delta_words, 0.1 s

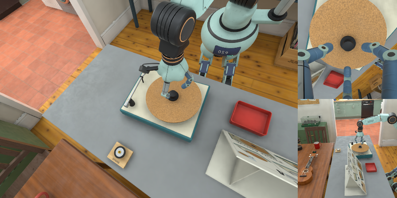R 23 448 285, 0 100 0, 48 0 88, 65, tips 0 -41 146, 35 20 146, -35 20 146. Base. Camera 625, -13 87 47, 99 15 0

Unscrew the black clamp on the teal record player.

R right 2 down 15 away 1 tipaway 0 open 1t500500500i500500500m500500500
